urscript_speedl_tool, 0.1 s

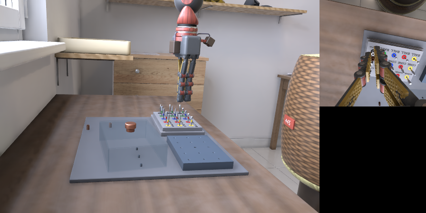R 80 163 813, 1 100 0, 40 0 -92, 6. Camera 251, 1 24 97, 100 -6 0

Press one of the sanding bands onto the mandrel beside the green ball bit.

speedl(in_tool([-0.002, -0.003, 0.024, 0.00, 0.00, 0.00]), a=5)
rq_move(255)
